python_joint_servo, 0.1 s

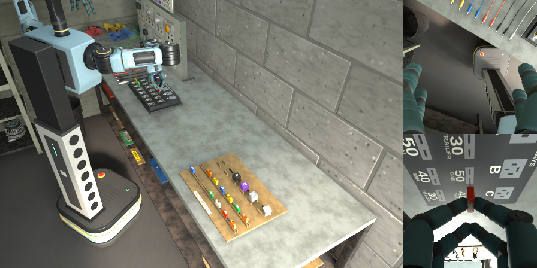R joints 96 53 -109 119 87 -103 94, 363 -271 955, -20 -41 -89, 88 -47 2, 1, tips 19 -8 129, 19 10 130, -19 5 130, -19 -4 130. L joints 154 53 -122 98 -52 107 -50, 402 271 1261, 0 0 -100, 0 -100 0, 112, tips 19 66 131, 19 -66 131, -19 -66 131, -19 66 131. Torso joints 731. Base. Camera -778 -1250 1828, 66 41 -63, 53 -85 1
right.servo_j([1.669, 0.918, -1.899, 2.070, 1.515, -1.797, 1.649])
right.gripper.move(0.001)
right.move_thumb(0.019, -0.008, 0.129)
right.move_index(0.019, 0.010, 0.130)
right.move_middle(-0.019, 0.005, 0.130)
right.move_ring(-0.019, -0.004, 0.130)
left.servo_j([2.679, 0.917, -2.129, 1.710, -0.907, 1.862, -0.865])
left.gripper.move(0.112)
left.move_thumb(0.019, 0.066, 0.131)
left.move_index(0.019, -0.066, 0.131)
left.move_middle(-0.019, -0.066, 0.131)
left.move_ring(-0.019, 0.066, 0.131)
torso.move(0.731)
base.move(0.000, 0.000, 0.000)

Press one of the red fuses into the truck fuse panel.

right.servo_j([1.653, 0.922, -1.910, 2.068, 1.491, -1.778, 1.644])
right.gripper.move(0.000)
right.move_thumb(0.019, 0.020, 0.110)
right.move_index(0.019, -0.031, 0.095)
right.move_middle(-0.019, -0.034, 0.094)
right.move_ring(-0.019, 0.036, 0.093)
